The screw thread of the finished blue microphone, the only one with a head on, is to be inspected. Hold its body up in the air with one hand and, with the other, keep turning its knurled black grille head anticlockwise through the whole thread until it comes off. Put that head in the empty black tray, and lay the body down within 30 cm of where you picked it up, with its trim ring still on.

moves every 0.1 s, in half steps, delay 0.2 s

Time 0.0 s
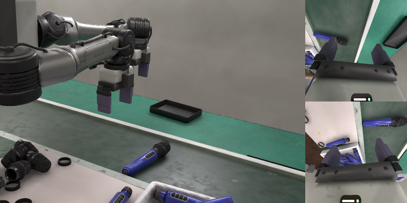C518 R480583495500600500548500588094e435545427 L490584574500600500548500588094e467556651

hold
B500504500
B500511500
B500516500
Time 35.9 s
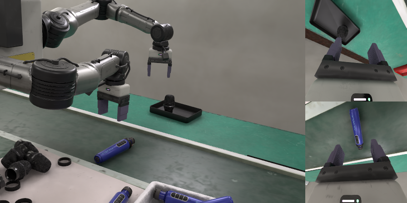C518 R474606532499600498419500559072e447557456 L513595630500600500400500501072e443530669

hold
hold
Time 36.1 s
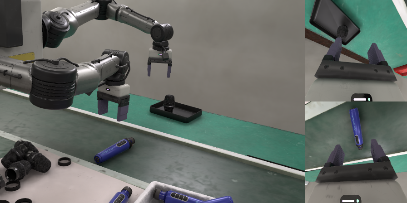C518 R474606532499600498419500559072e447557456 L513595630500600500400500501072e443530669

hold
hold
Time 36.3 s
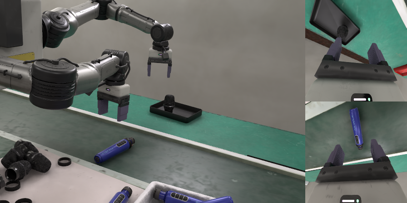C518 R474606532499600498419500559072e447557456 L513595630500600500400500501072e443530669

hold
hold
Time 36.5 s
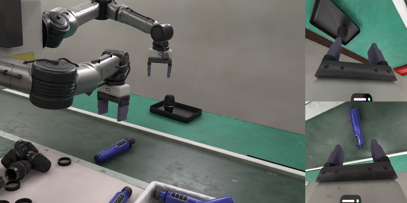C518 R474606532499600498419500559072e447557456 L513595630500600500400500501072e443530669

done
